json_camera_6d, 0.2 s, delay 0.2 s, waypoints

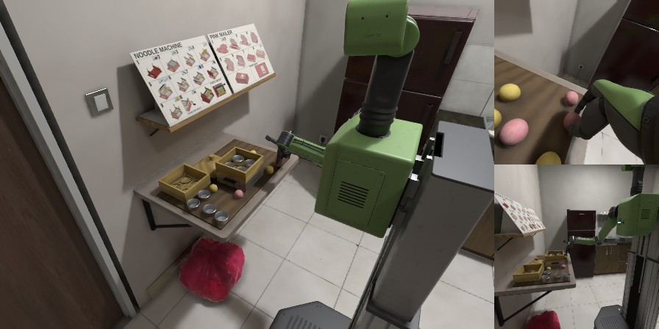R 167 -24 1402, -23 71 67, 53 -49 69, 13, tips 15 28 124, 15 67 125, 7 44 67, -10 41 60. Base. Camera 828, -1 -82 -57
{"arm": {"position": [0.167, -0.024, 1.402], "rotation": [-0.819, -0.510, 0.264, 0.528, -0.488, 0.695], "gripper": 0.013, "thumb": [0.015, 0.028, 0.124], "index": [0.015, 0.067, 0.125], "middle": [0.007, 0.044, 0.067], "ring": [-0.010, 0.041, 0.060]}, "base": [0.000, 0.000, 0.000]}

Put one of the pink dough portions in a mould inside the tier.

{"arm": {"position": [0.163, -0.082, 1.360], "rotation": [-0.845, -0.499, 0.191, 0.487, -0.573, 0.659], "gripper": 0.000, "thumb": [0.016, 0.033, 0.123], "index": [0.016, 0.061, 0.124], "middle": [0.007, 0.044, 0.067], "ring": [-0.010, 0.041, 0.060]}, "base": [0.000, 0.000, -0.001]}
